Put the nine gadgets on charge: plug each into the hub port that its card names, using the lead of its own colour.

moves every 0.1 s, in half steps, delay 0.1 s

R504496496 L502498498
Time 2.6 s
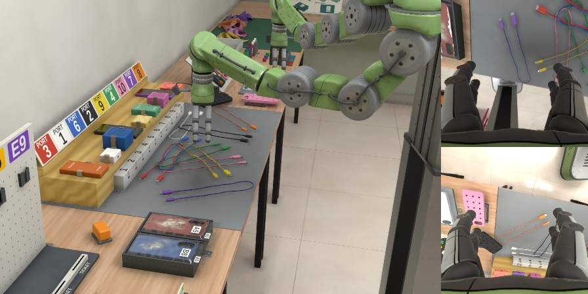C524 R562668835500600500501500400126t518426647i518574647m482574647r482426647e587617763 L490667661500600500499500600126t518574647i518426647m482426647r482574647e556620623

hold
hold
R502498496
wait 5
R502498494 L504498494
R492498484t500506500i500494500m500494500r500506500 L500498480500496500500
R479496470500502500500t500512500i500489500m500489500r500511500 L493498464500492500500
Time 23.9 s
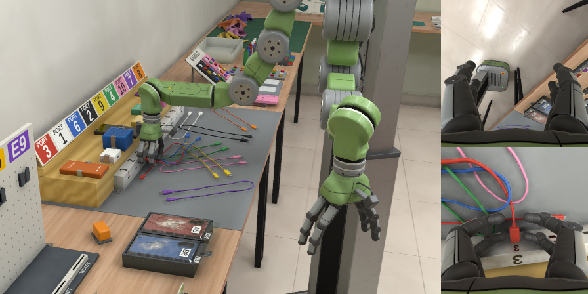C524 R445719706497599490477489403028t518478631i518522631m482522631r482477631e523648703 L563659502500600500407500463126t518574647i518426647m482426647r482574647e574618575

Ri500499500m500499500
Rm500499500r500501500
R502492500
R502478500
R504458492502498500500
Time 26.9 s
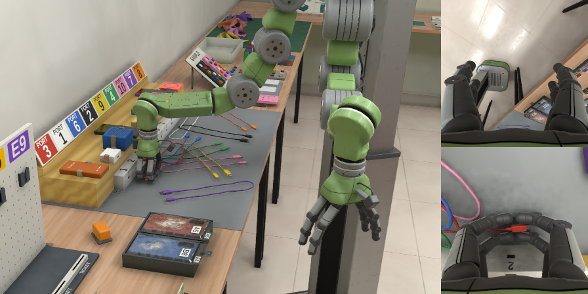C524 R447723686500600501479501402003t518490630i518510630m482510631r482490631e521647696 L564659502500600500407500463126t518574647i518426647m482426647r482574647e574618575

R538500499
R532500499
R524500499
R512496500
R504488500
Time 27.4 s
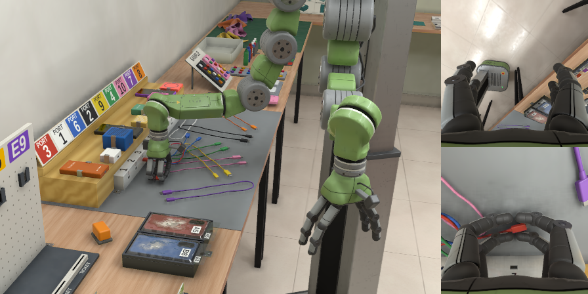C524 R454723685500600501478501402003t518490630i518510630m482510631r482490631e530650697 L564659502500600500407500463126t518574647i518426647m482426647r482574647e574618575

R500478502
R500468502
R500468502500496500500t500494500i500506500m500506500r500494500
R500474502500490500500t500491500i500509500m500509500r500491500
R500482502500482500500
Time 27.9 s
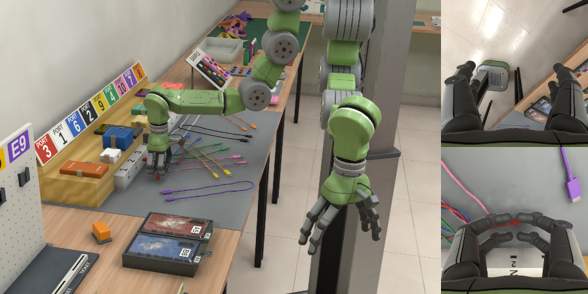C524 R454717685500600501480501402008t518487631i518512630m482512631r482488631e530650697 L564659502500600500407500463126t518574647i518426647m482426647r482574647e574618575

R500488502500470500500
R502490502500456500500
R502490502500446500500r500499500
R500488504500440500500i500501500
R500490504500436498500
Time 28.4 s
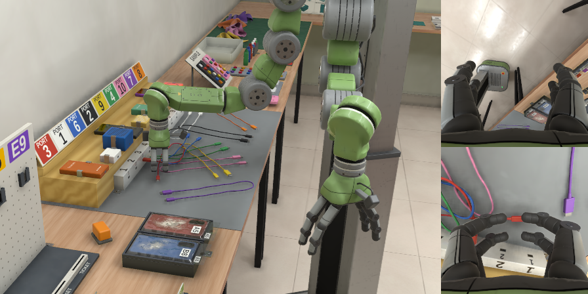C524 R454713685500600501516501401021t518481630i518518630m482519631r482481631e531649697 L564659502500600500407500463126t518574647i518426647m482426647r482574647e574618575

R502490504500434498500
R502490506500434500500
R500492508500436500500
R500494508500436500500
R500496508500436500500
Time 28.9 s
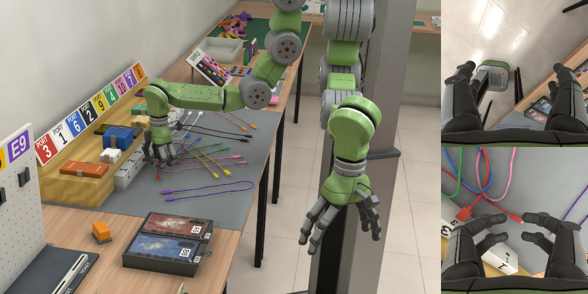C524 R454711686500600501568501427021t518481630i518519630m482519631r482481631e531649697 L564659502500600500407500463126t518574647i518426647m482426647r482574647e574618575

R500498510500436500500
R498500512500436500500
R500504512500438500500
R500506510500446500500
R502506506500456500500
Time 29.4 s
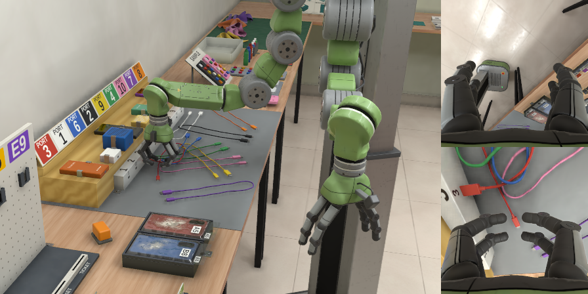C524 R454712689500600501598500479021t518481630i518519630m482519631r482481631e531648698 L564659502500600500407500463126t518574647i518426647m482426647r482574647e574618575

R500508504500468500500
R500510504500480500500
R500508504500490500500
R502504502
hold
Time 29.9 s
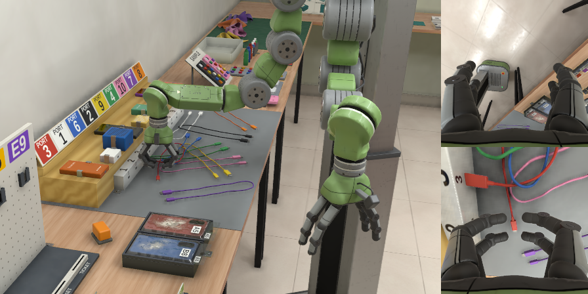C524 R454714689500600501600500496021t518481630i518519630m482519631r482481631e530648698 L564659502500600500407500463126t518574647i518426647m482426647r482574647e574618575

hold
R500504502500492500500
R496510500498484500500
R496516500498482500500
R496520500498486500500
R498526502500492500500
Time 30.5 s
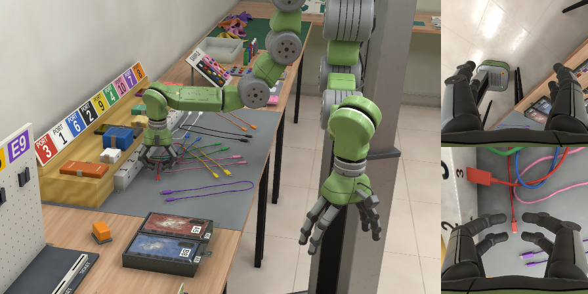C524 R453716689500600500600500504021t518481630i518519630m482519631r482481631e529648698 L564659502500600500407500463126t518574647i518426647m482426647r482574647e574618575

R500530502
R504528502
R502520502
R500512502
R502508500
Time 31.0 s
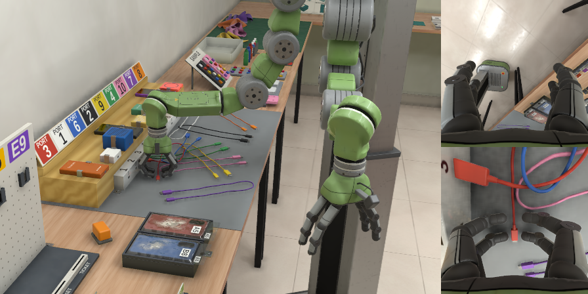C524 R453723689500600500600500508021t518481630i518519630m482519631r482481631e528648698 L564659502500600500407500463126t518574647i518426647m482426647r482574647e574618575

hold
R502500502
Rt500503500i500497500m500497500r500503500
Rt500505500i500495500m500495500r500505500
hold
Rt500504500i500495500m500495500r500505500
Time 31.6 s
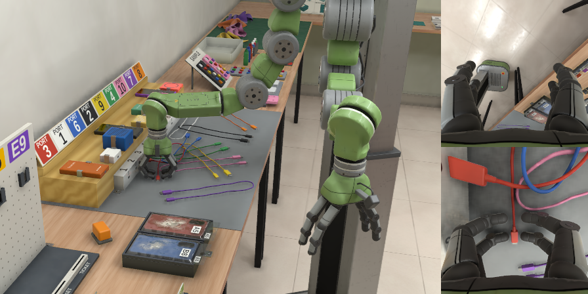C524 R453723689500600500600500508017t518484630i518517630m482516630r482483630e528648698 L564659502500600500407500463126t518574647i518426647m482426647r482574647e574618575

Ri500495500m500495500r500505500
Rt500503500i500495500m500495500r500505500
Rt500503500i500495500m500501500r500499500
Rt500504500i500495500
Rt500504500i500495500
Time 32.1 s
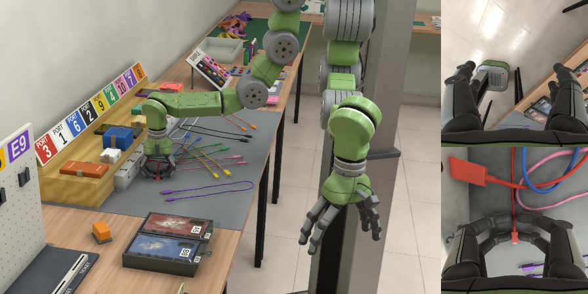C524 R453723689500600500600500508005t518489630i518510630m482513631r482487631e528648698 L564659502500600500407500463126t518574647i518426647m482426647r482574647e574618575

Rt500504500i500495500
Rt500504500i500495500
Rt500504500i500495500
Rt500500499i500498499m500499500r500501500
Rt500509493i500486490m500486493r500514493
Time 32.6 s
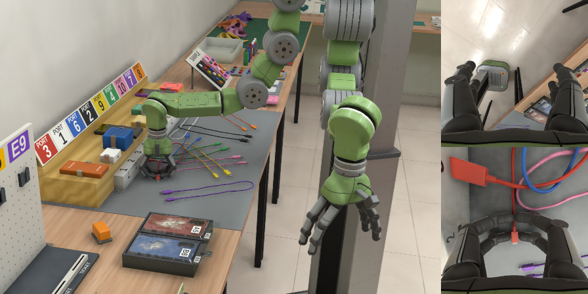C524 R453723689500600500600500508000t518492632i518507632m482514631r482486631e528648698 L564659502500600500407500463126t518574647i518426647m482426647r482574647e574618575

Rt501516486i500475479m500475483r500525483
Rt501522482i500469471m500470475r500530475
Rr500530476
R502492502t500520483i500470472m500471476
R502482502i500470473m500472477
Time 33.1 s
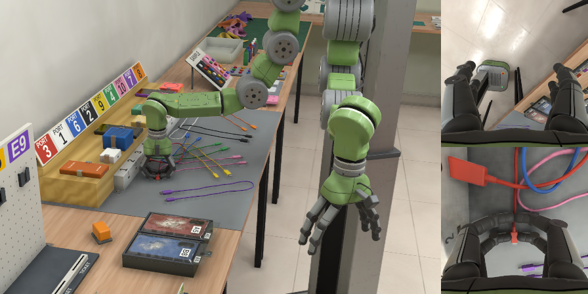C524 R453724689500600500600500508000t519494630i518506630m482511629r482487630e528648698 L564659502500600500407500463126t518574647i518426647m482426647r482574647e574618575

R500472502
R500466502
R500466502
R502474500
R500484500
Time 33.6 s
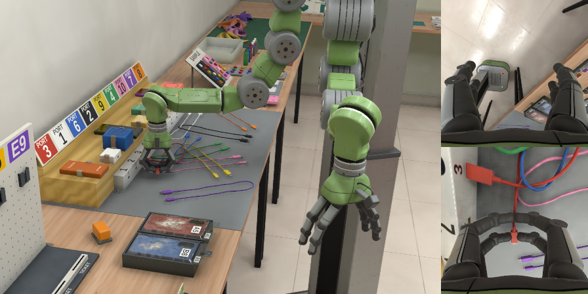C524 R453717689500600500600500508000t519493630i518506630m482511629r482487630e529648698 L564659502500600500407500463126t518574647i518426647m482426647r482574647e574618575

hold
hold
hold
R502484500500506500500
R502468498500516500500
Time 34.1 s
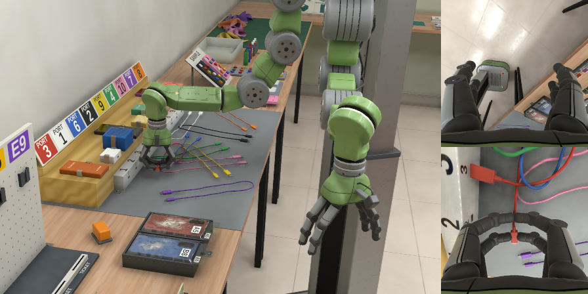C524 R453715689500600500600500508000t519493630i518506630m482511629r482487630e529648698 L564659502500600500407500463126t518574647i518426647m482426647r482574647e574618575

R504454488500528500500
R507448476500540500500
R511446464500552500500
R513448454500562500500
R513456446500566498500
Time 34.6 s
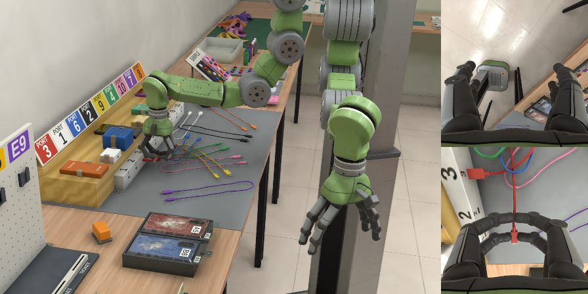C524 R454702683499600500596501474000t519493630i518506630m482511629r482487630e530647697 L564659502500600500407500463126t518574647i518426647m482426647r482574647e574618575

R511462444498568498500
R509468442498570500500
R507476442498570500500
R503484440498568498500
R497488440498568498500m500471477
